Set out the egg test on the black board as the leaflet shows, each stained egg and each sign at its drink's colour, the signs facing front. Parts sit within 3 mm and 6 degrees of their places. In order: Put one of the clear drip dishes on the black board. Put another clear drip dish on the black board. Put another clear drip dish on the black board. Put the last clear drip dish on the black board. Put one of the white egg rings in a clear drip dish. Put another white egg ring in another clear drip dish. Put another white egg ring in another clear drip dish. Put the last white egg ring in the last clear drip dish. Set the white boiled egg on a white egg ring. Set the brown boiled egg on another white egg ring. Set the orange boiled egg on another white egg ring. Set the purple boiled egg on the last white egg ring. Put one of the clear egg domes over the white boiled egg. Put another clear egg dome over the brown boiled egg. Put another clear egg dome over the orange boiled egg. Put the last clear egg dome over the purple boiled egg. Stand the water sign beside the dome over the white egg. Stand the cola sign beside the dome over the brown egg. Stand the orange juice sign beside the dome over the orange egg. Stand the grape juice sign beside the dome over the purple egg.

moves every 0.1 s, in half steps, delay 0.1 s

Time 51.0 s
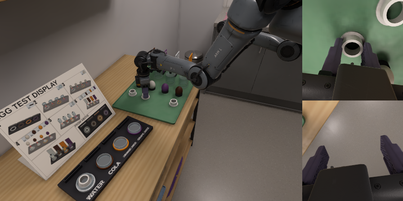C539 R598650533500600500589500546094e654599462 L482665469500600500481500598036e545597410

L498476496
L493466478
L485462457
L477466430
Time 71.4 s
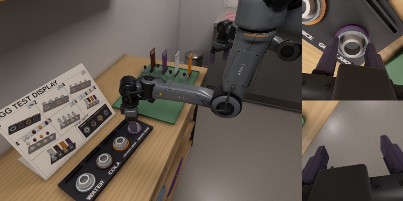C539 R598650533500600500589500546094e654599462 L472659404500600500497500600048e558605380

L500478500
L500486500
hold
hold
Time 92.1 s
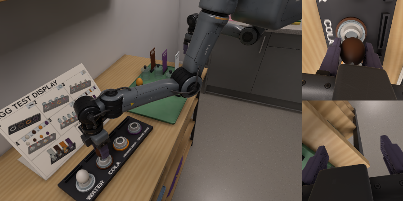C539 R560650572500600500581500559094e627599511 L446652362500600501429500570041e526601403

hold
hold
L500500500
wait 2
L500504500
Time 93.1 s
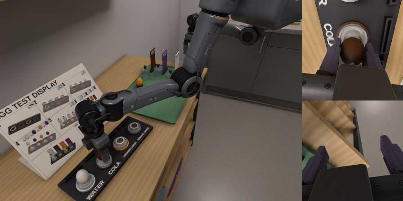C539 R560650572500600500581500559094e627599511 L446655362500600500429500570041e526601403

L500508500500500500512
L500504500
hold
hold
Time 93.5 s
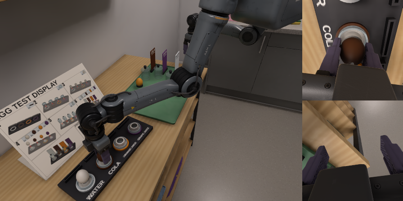C539 R560650572500600500581500559094e627599511 L446657362500600500429500570041e526601403

hold
hold
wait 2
L500488500
L500472500
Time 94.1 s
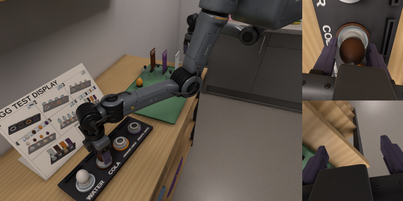C539 R560650572500600500581500559094e627599511 L446657362500600500429500570053e526601403

L499454501
L502444507500500500504
L504448531
L511464559
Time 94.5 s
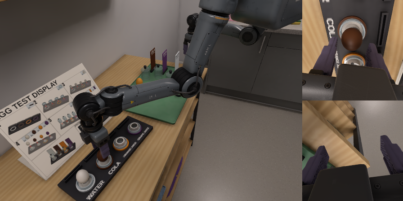C539 R560650572500600500581500559094e627599511 L446646363500600500429500570053e527601403

L516478586500504500500
L520490602500506500500
L520498608501506499500
L519502610501508499500
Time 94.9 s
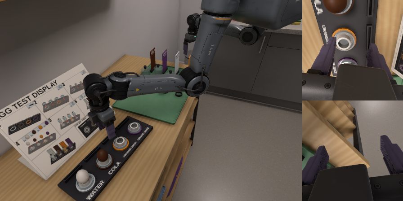C539 R560650572500600500581500559094e627599511 L450642383500600500431500572057e534603408

L520504608500510500500
L520506608500510500500
L520508608501510499500
L519508607501510499500
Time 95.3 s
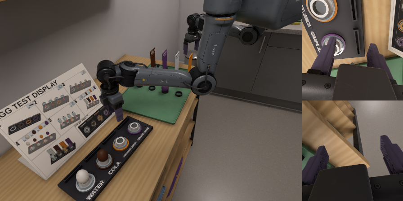C539 R560650572500600500581500559094e627599511 L455643407500600499436501577057e543605412

L519510607501510501500
L519510607501510501500
L520508608501512499500
L519508607501512499500
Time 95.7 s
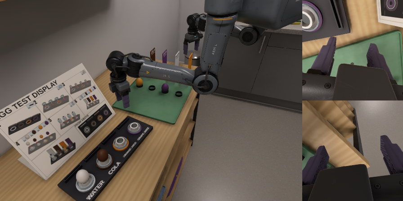C539 R560650572500600500581500559094e627599511 L459645430500600499442500582057e547605413

L517508608500510500500
L519508610500510500500
L519508607503510500500
L519508607503508500500
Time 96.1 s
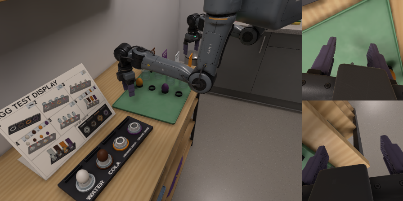C539 R560650572500600500581500559094e627599511 L464647454500600499449501586057e545605415

L520510608500508500500
L520508608500508500500
L519508607503506500500
L518508601503504500500
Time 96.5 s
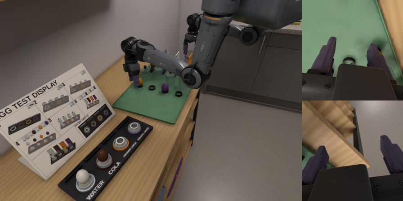C539 R560650572500600500581500559094e627599511 L468649475500600499454501589057e539604421

L516508586
L511506567
L508502548
L504500528
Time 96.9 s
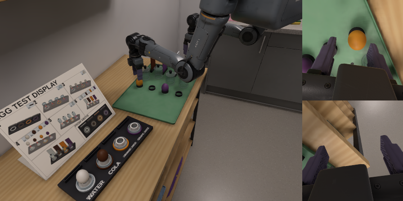C539 R560650572500600500581500559094e627599511 L472650496500600500456500590057e535602431

L502500513
hold
hold
hold
L501510499
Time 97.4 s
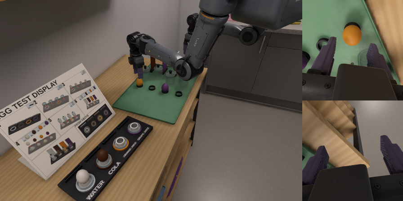C539 R560650572500600500581500559094e627599511 L472650498500600500456500590057e534602433

L501522499
L501538499
L500550500
L500550500
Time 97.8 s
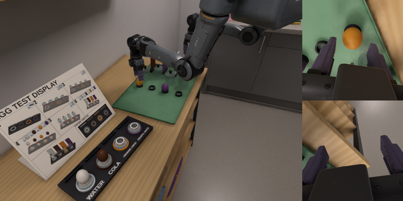C539 R560650572500600500581500559094e627599511 L472654498500600500456500590057e535602433

L500540500
L500526500
L500516500500500500480
L500508500
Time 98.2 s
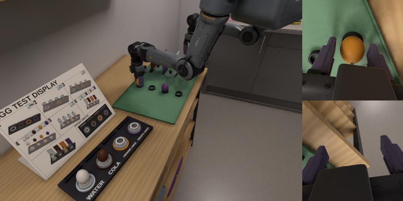C539 R560650572500600500581500559094e627599511 L472664498500600500456500590057e535602434

L499504499
hold
hold
hold
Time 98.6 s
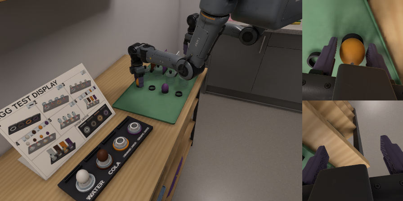C539 R560650572500600500581500559094e627599511 L472665498500600500456500590046e535602434

hold
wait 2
L500488500
L501474499
L500462489
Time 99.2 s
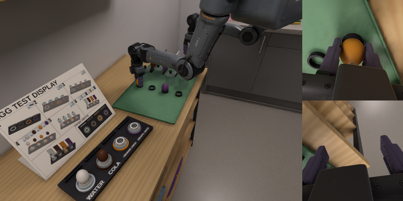C539 R560650572500600500581500559094e627599511 L472664498500600500456500590041e535602434

L497456473
L493460445500498500500
L491468418
L490476401499496499500
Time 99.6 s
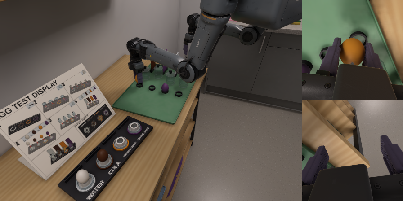C539 R560650572500600500581500559094e627599511 L471655492500600500455500589041e537603429

L489482394499492499500
L487486393500490500500e537506463
L490488393500492500500e537504469
L490490393497490500500e531502472
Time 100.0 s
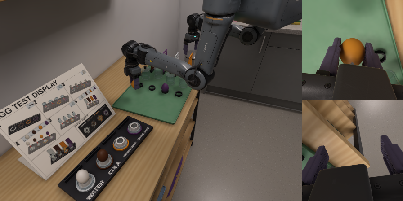C539 R560650572500600500581500559094e627599511 L469651469500600501451500587041e544605419

L487492393497490500500e527502476
L487492393500490500500
L488492391500488500500
L490492393499488501500
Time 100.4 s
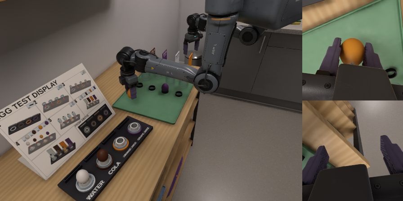C539 R560650572500600500581500559094e627599511 L466649445500600501444500583041e551605415

L487492393497490500500
L487492393499490499500
L487494393500490500500
L490498393500492500500
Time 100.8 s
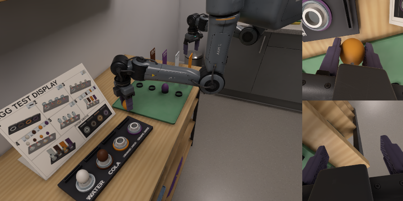C539 R560650572500600500581500559094e627599511 L464647424500600500438500579041e552605414

L490500393499492499500
L487502396497494500500
L487508399
L489518417500498500500
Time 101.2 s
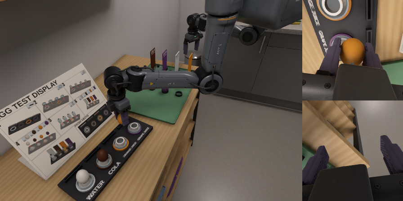C539 R560650572500600500581500559094e627599511 L461647397500600500433500574041e548605413

L493524439
L496522466499500501500
L498518485
L498512496
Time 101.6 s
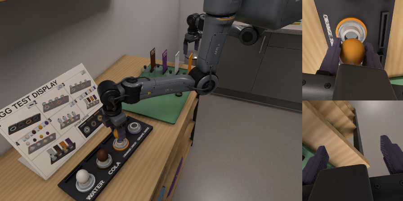C539 R560650572500600500581500559094e627599511 L459652383500600500433500574041e544605412

hold
hold
hold
hold
L501504501
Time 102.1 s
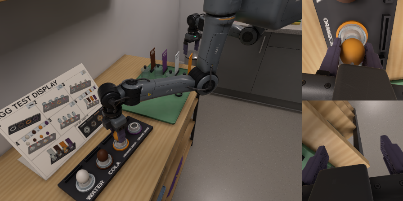C539 R560650572500600500581500559094e627599511 L459653383500600500433500574041e544605412

L503508500
L501514499
L500516500
L499512501
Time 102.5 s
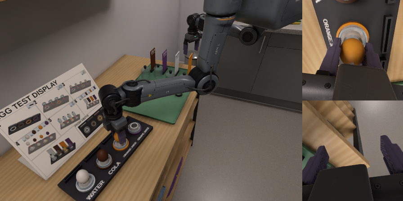C539 R560650572500600500581500559094e627599511 L459656383500600500433500574041e544605412

L500508500500500500512
L500504500
L500502500
hold
